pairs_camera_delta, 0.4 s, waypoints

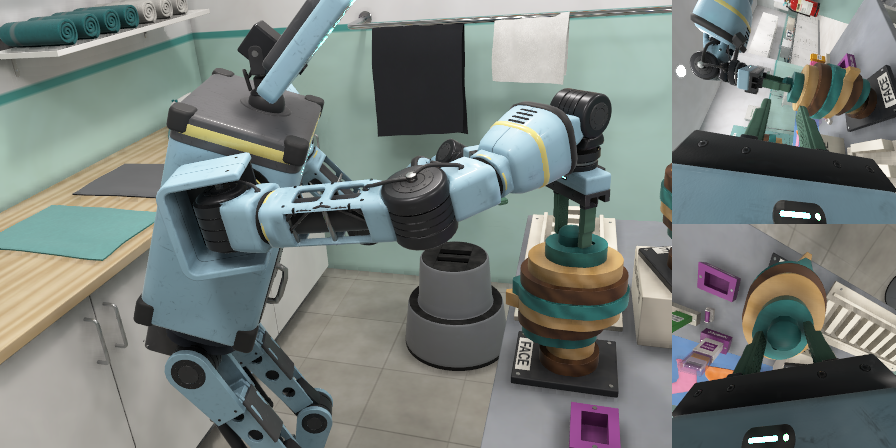R 400 15 1076, 10 90 42, -30 -37 88, 53. L 324 -68 1249, 25 38 -89, 10 90 42, 37. Base. Camera 765, -10 -90 -42

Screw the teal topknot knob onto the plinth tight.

R: position x=+0 y=+0 z=+0 rotation rx=+0.0 ry=+0.2 rz=+0.1 grip=-21 | L: position x=+0 y=+0 z=+0 | base forward=+0 left=+0 turn_left=+0.0
